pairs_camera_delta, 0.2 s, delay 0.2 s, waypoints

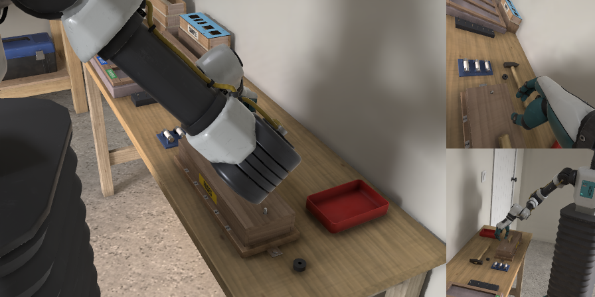R 14 -47 1133, -2 83 56, 34 -52 78, 34, tips 15 22 125, 24 71 125, 7 71 125, -10 40 66, -22 39 60. Base. Camera 1504, 1 -83 -55

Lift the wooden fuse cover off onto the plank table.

position x=-1 y=+14 z=-17 rotation rx=-0.6 ry=+7.9 rz=+5.3 grip=+1 thumb thumb_x=+0 thumb_y=+0 thumb_z=+0 middle middle_x=+0 middle_y=-1 middle_z=+0 ring ring_x=+0 ring_y=+0 ring_z=+0 little little_x=+0 little_y=+0 little_z=+0 | base forward=+0 left=+0 turn_left=+0.0
